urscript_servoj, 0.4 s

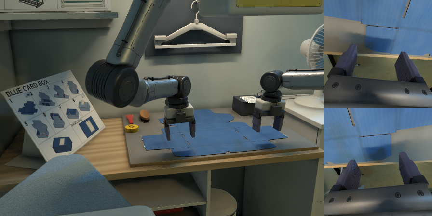R joints -37 17 -28 123 -1 -80 37, 115 -150 86, 1 6 -100, -9 -99 -6, 76. L joints -19 35 -43 121 13 -81 40, 161 177 86, -2 -6 -100, -19 -98 6, 76. Torso joints 560. Base. Camera -768 541 479, 91 -29 -28, -31 -95 -2
servoj([-0.6418, 0.3048, -0.4811, 2.1413, -0.0198, -1.4038, 0.6479]) # right
rq_move(49) # right
servoj([-0.3271, 0.6136, -0.7499, 2.1124, 0.2329, -1.4138, 0.6972]) # left
rq_move(49) # left
set_torso([0.560])
set_base([0.000, 0.000, 0.0000])

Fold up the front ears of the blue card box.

servoj([-0.6449, 0.3086, -0.4830, 2.1645, -0.0205, -1.4228, 0.6507]) # right
servoj([-0.3271, 0.6201, -0.7495, 2.1354, 0.2361, -1.4305, 0.7038]) # left
set_torso([0.541])
set_base([0.000, 0.000, 0.0002])
